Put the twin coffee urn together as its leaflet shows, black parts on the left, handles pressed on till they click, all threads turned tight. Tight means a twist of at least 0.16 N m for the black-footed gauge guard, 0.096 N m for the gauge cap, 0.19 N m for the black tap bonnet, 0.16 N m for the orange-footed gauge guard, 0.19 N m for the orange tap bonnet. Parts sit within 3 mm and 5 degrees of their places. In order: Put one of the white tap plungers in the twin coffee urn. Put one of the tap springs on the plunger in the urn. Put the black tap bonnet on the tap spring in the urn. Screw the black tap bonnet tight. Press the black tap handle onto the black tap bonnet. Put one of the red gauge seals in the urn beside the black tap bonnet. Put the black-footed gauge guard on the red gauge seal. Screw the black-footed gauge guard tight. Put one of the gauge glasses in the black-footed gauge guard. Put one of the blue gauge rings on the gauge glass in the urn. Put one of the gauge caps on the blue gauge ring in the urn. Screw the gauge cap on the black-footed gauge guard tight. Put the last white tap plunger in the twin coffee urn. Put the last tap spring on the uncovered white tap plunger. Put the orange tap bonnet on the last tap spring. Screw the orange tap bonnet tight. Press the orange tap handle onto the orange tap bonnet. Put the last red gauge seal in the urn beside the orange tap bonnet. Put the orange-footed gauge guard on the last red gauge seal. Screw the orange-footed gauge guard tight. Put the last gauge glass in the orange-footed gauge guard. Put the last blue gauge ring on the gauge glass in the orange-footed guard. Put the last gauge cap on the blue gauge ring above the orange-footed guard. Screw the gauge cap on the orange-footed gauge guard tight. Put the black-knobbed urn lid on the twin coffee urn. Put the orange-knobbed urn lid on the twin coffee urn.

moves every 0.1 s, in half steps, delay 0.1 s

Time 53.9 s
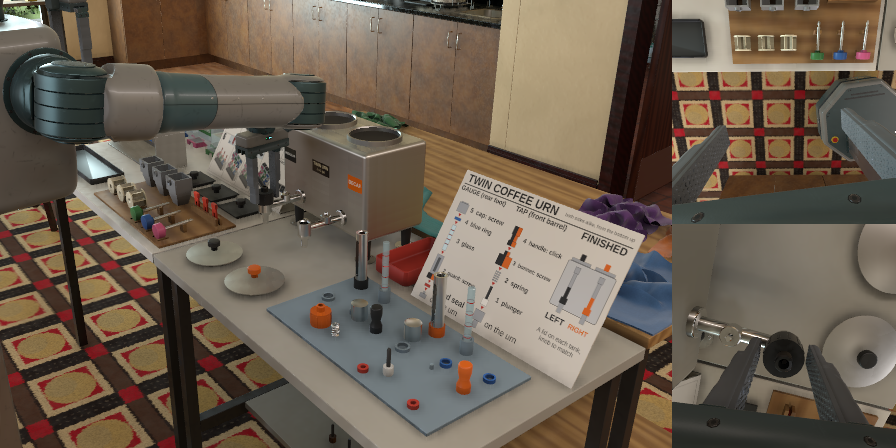C524 R457671663500600500446500416052e483588583 L337595702500600500571500430128e259558688

R501496497500356500500
R501498497500356500500
R498498496500358500500
R498498496500358500500
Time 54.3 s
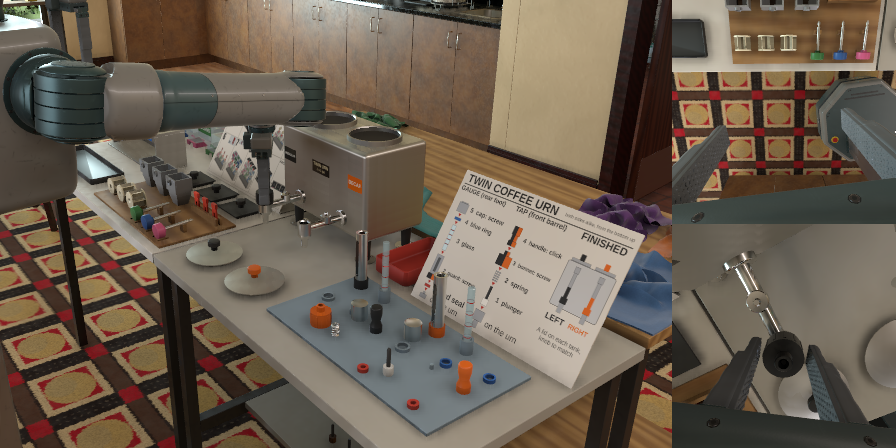C524 R457671663501600500515500401052e483587584 L337595702500600500571500430128e259558688

R498498496500356500500
R501498497500378500500
R501498497500420500500
hold
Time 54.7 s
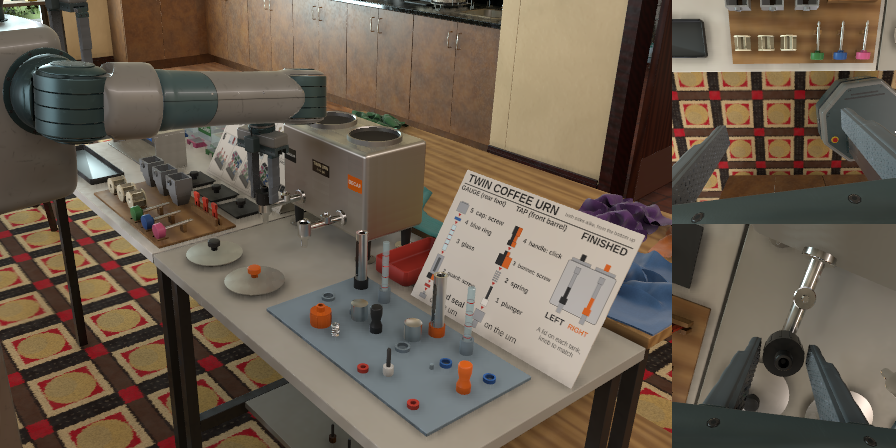C524 R457671663500600500582500443052e483586583 L337595702500600500571500430128e259558688

hold
hold
hold
R498498496500500500460
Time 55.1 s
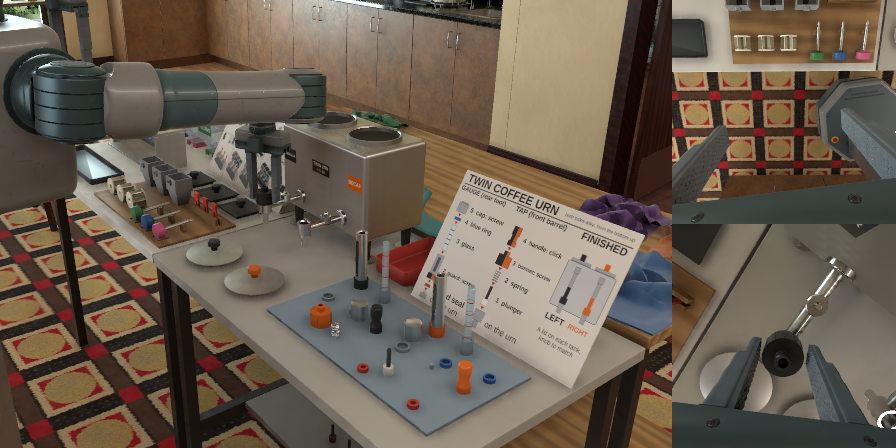C524 R457671663500600500590500457052e483586583 L337595702500600500571500430128e259558688

R498498496500500500460
R498498496500500500460
R501498497500500500490
R501498497500506500490
R501498497500542500490
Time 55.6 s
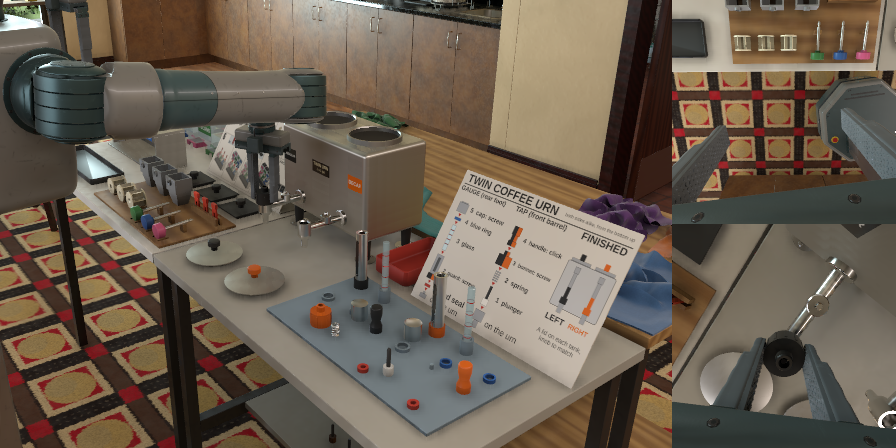C524 R457671663500600500590500457042e483586584 L337595702500600500571500430128e259558688

R501498497500586500500
R500498496500620500500
R500498496500634500500
R500498496500638500500
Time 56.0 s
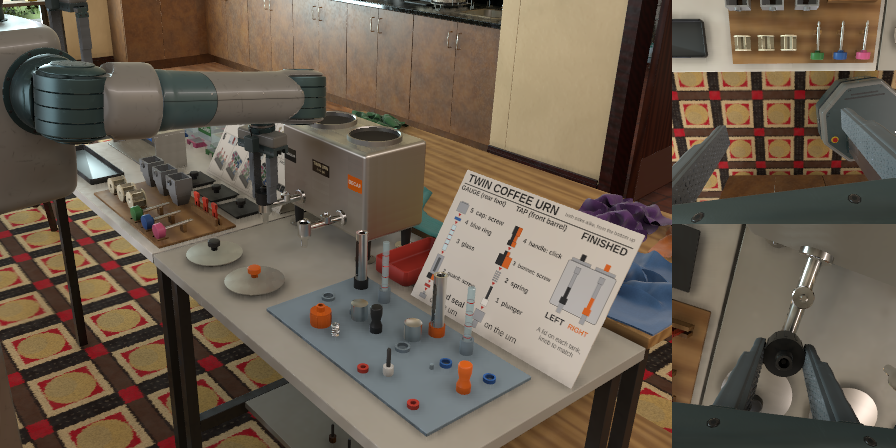C524 R457671663500600500560500420042e483587583 L337595702500600500571500430128e259558688

R500498496500640500500
R500498496500642500500
R500498496500642500500
R500498496500642500500
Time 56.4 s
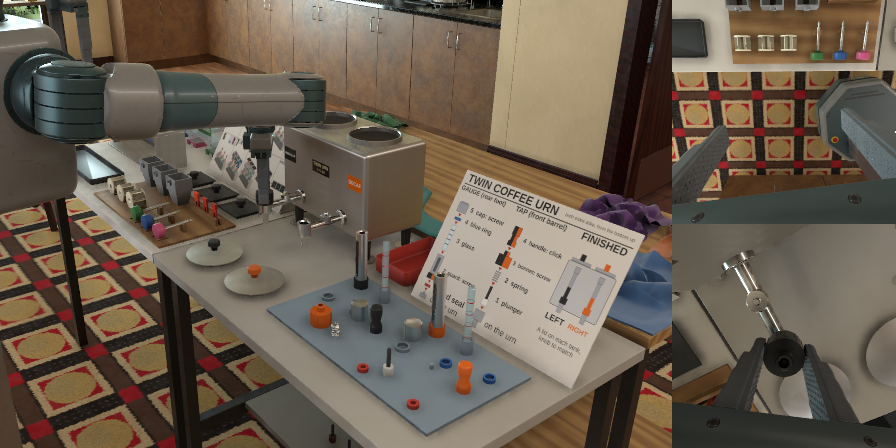C524 R457671664500600500493500400042e483588583 L337595702500600500571500430128e259558688

R500498496500642500500e495504504
R500498496500642500500
R500498496500640500500
R500498496500640500500
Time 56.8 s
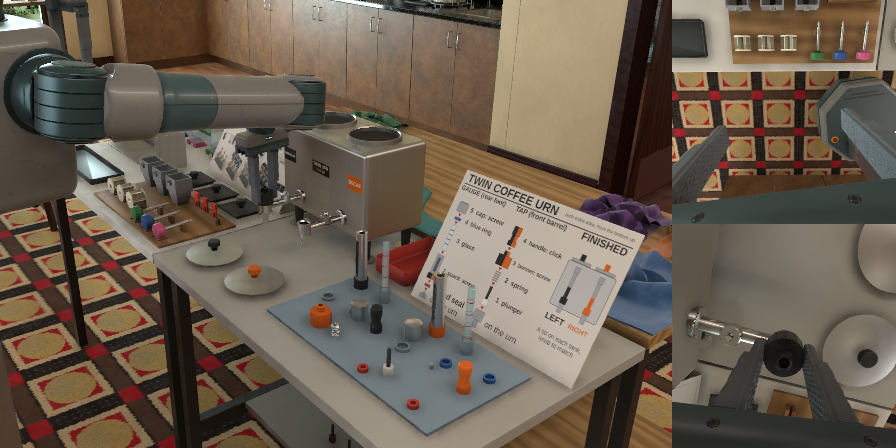C524 R457671664500600500416500445042e483589583 L337595702500600500571500430128e259558688

R500498496500642500500
R500498496500642500500
R500498496500642500500
R500498496500640500500
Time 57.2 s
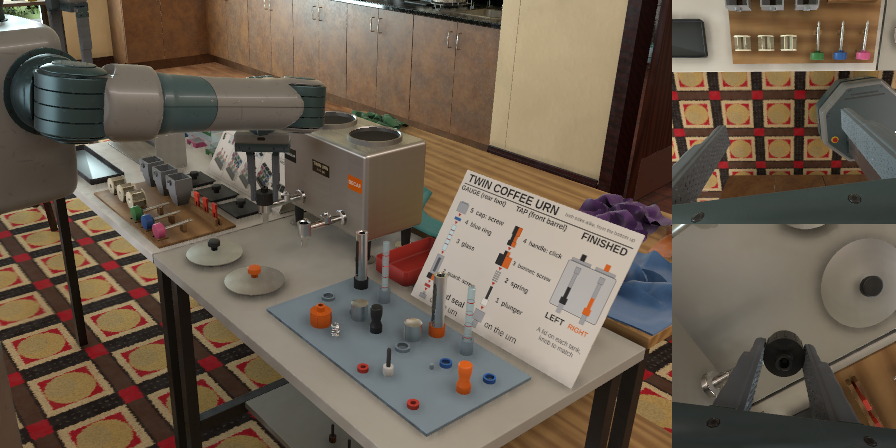C524 R457671664500600500403500523042e483591583 L337595702500600500571500430128e259558688

R500498496500638500500
R500498496500622500500
R500498496500600500500
R500498496500584500500
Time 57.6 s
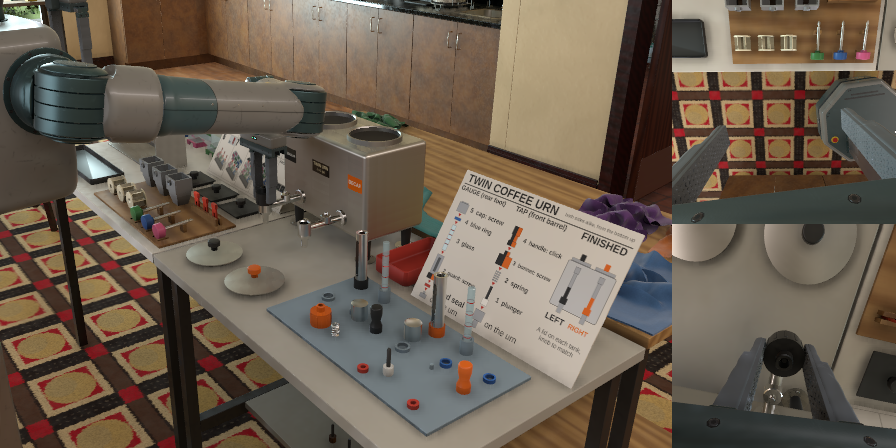C524 R457671664500600500439500580042e483592583 L337595702500600500571500430128e259558688

R500498496500574500500
R500498496500552500500
R500498496500530500500
hold
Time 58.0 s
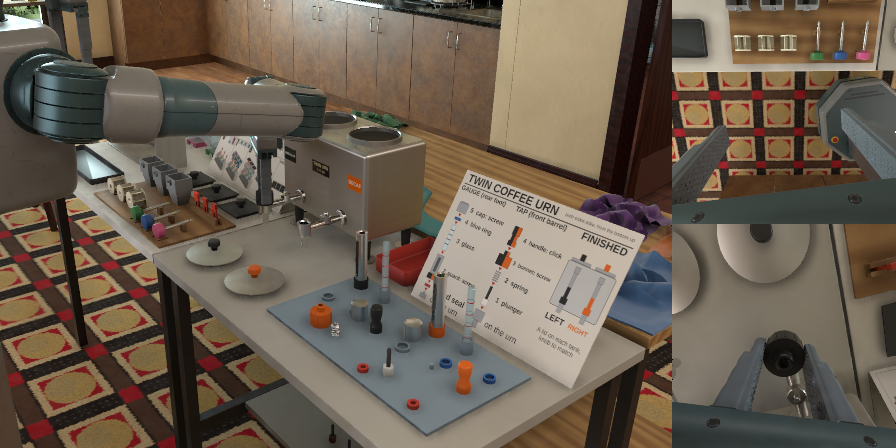C524 R457671664500600500478500598042e483593582 L337595702500600500571500430128e259558688

hold
hold
hold
R500498496500502500513
hold
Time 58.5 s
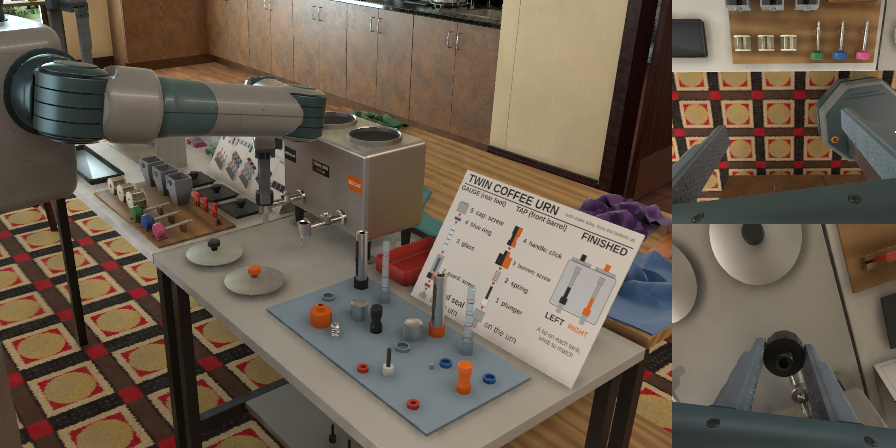C524 R457671664500600500483500599042e483594582 L337595702500600500571500430128e259558688

hold
hold
R499484498
R499456498
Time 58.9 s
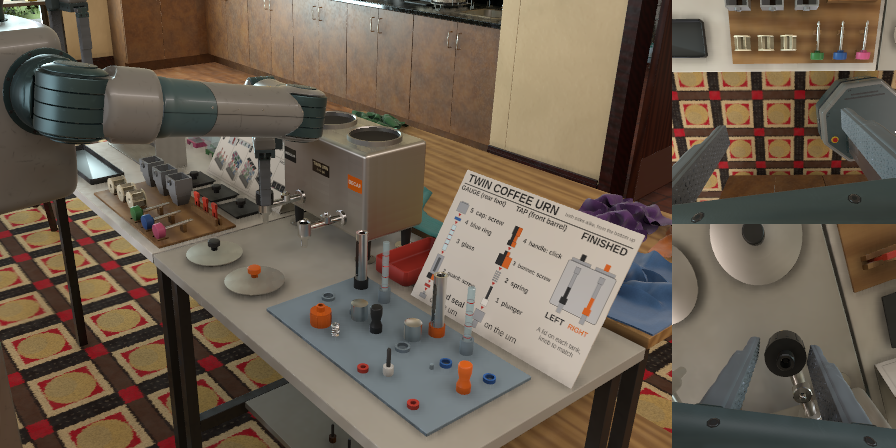C524 R457671663500600500484500599055e483593582 L338595702500600500571500430128e259558688

R500426496501490502500
R506402489501470502500
R517402466500442500489
R539424432500416500500
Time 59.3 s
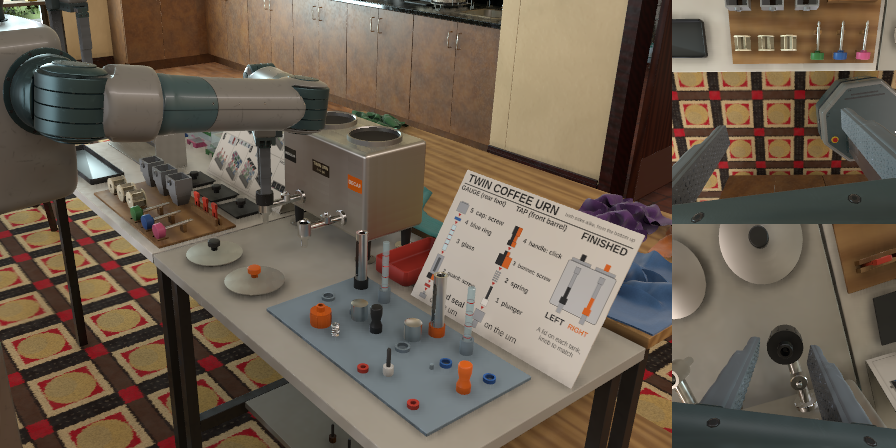C524 R457662663499600500478500598055e484588582 L337595702500600500571500430128e259558688

R559458398500404500500
R575492376500408500500
R580512367500414500500
R580526362500418500500
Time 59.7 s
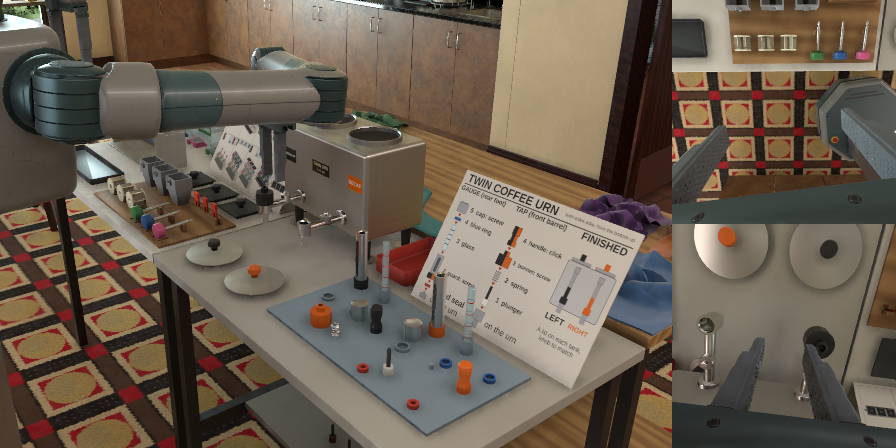C524 R468653647500600500430500571044e497583563 L338595702500600500571500430128e259558688

R578530363498416501500e553506366
R578534363498414501500e545502367
R578534363498412501500
R580536362498412501500
